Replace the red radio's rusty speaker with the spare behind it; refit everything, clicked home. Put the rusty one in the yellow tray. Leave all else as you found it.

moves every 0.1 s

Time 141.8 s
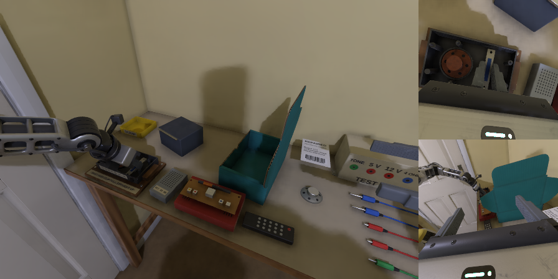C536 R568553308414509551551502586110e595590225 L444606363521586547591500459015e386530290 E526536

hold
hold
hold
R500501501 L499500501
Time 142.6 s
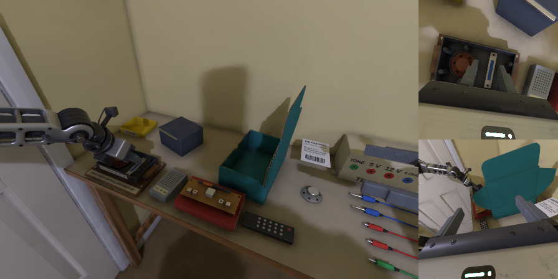C536 R568559313421517559561507579110e595591224 L440599364521585548591500460041e385526288 E526536

R501519520489514495500 L473485510504500498500
R501518519489514495500 L473493511504500498500
R501517518489514495460 L478502509
R501516518489514495468 L486508505501500500500
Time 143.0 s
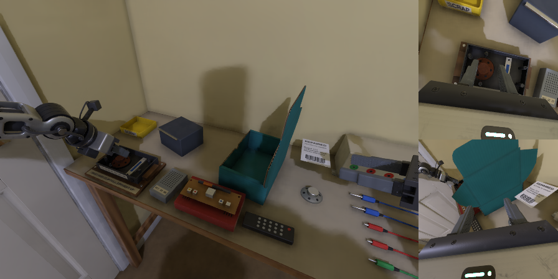C536 R569567321436533570576514563050e597590224 L430597368523582552591500459041e385519284 E526536

R502516517489514495500 L493507502501500500500
R502515516489514495500
R502515516489514495500
R501515516489514495500e495499516
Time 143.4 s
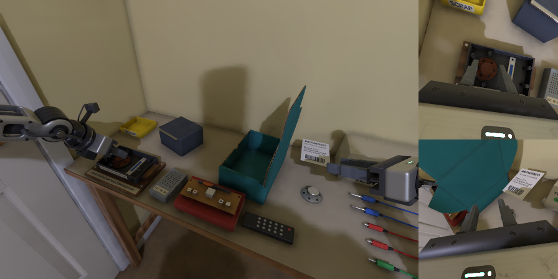C536 R569573328455549574589517543042e597588228 L429599368523582552591500459041e385519284 E526536

R502516516489514495500
R502516515489514495500
R502516514489514495500
R502516513489514495500
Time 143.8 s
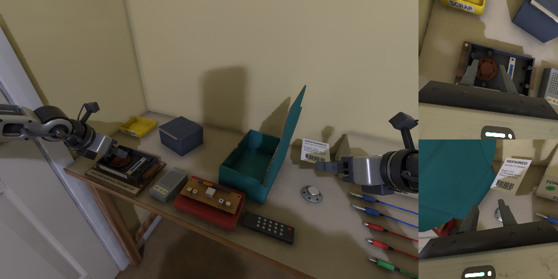C536 R570580335474564573597515521042e595586236 L429598368523582552591500460041e385519284 E526536

R502518511490514495500
R502520509490514495500
R502522507489514495500
R503522505489514495500
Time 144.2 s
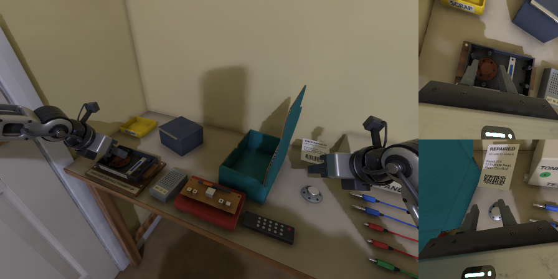C536 R571587338491575566599511501042e591585243 L429598368523582552591500460041e385519284 E526536

R503524502489514495500e494495512
R503524501490513496500e499492511
R502521500492511496500e503491509
R501516499494508497500e504491507
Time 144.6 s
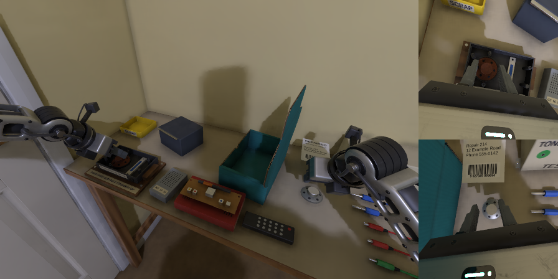C536 R572598339510584553598502479042e590582247 L429598368523582552591500460041e385519284 E526536

R501510499496505498500e504493504
R501506499497503499500e504494503
R501503499
hold
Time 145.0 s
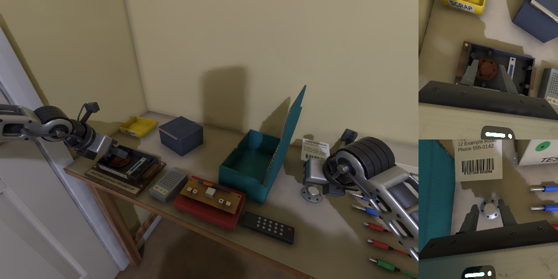C536 R573601339513586550597500475042e591579249 L429598368523582552591500459041e385519284 E526536

hold
hold
R499507499e504499497 L500505500
R499513498e508497495 L500511500
R500514499e506499495 L500513500
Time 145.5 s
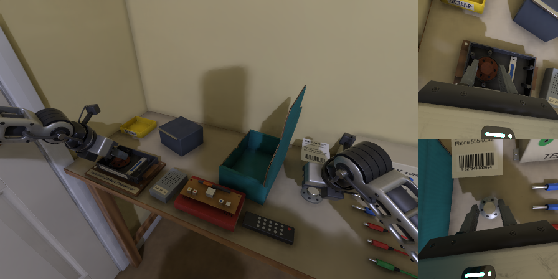C536 R572604338513586550597500476042e593579248 L429601368523582552591500459041e385520285 E526536

R501511500 L500509501
R500506500 L500504501
hold
hold
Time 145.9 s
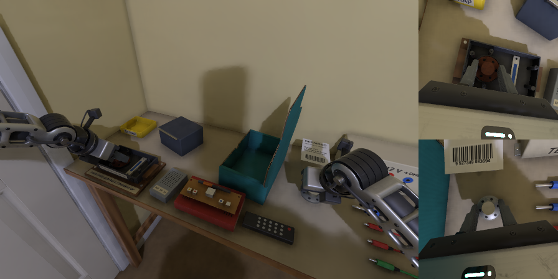C536 R572606338513586550597500476042e593579247 L429603369523582552591500460041e385522286 E526536

R500500500500500500460 L500500500500500500460
R500500500500500500460 L500500500500500500460
R500500500500500500460 L500500500500500500473
hold
R500499499 L500498500
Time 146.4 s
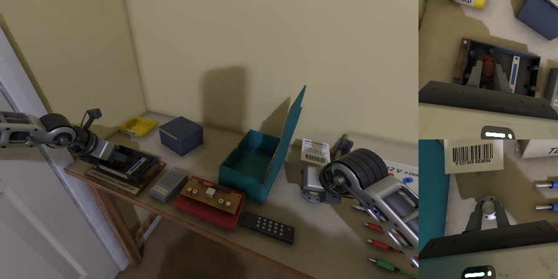C536 R572606338513586550597500476026e593579247 L429603368523582552591500460026e385522286 E526536

R499493497 L500487500
R499487493 L500475501
R499488481 L501470508500497500500
R498493468 L503473518500494500500
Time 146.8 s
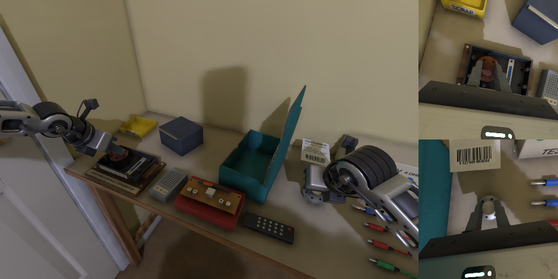C536 R572603336513586550597500476026e595579245 L429596369523582553592500460026e385519284 E526536

R497497459 L504481533500491500500
R496499455 L505489546500488500500
R496501453 L505496553501487500500
R497502455 L504500554501486500500
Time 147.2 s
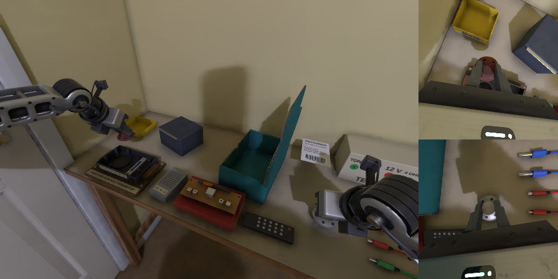C536 R570602315513585550597500476026e601582232 L432589388514582555597500476026e389538294 E526536

R498505464 L501502554501485500500e539549539
R498510474 L498504554501485500500e544532539
R499512486 L493508551501487501500
R500511495 L489513545501488501500
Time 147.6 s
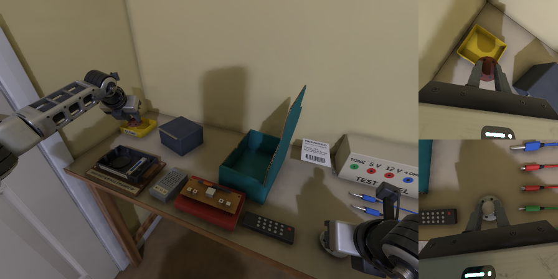C536 R570605304513586550597500476026e603584223 L431591410503582557600499497026e407553311 E526536

R500506500 L490516532501491501500
L494515519501494501500
L497509508
hold
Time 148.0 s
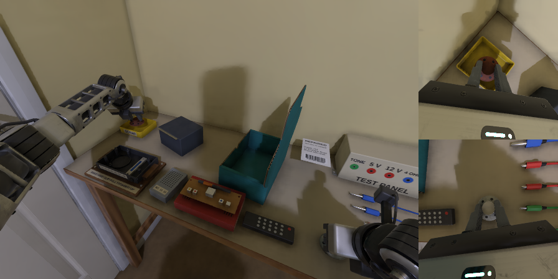C536 R570606303513586550597500476026e603584222 L428597419497582557600499506026e418555317 E526536

hold
hold
L500510501
L500520501
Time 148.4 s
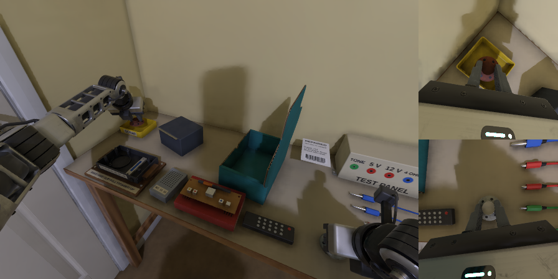C536 R570606304513586550597500476026e603584222 L428598420497582557600500506026e418556317 E526536

L500522500
L499516500
L500509500
hold
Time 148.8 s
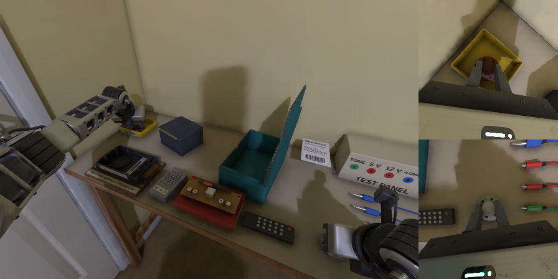C536 R570606304513586550597500476026e603584222 L428605420497582558600500506026e419558317 E526536

hold
R500501500500500500516 L501501500500500500516
hold
L500500500
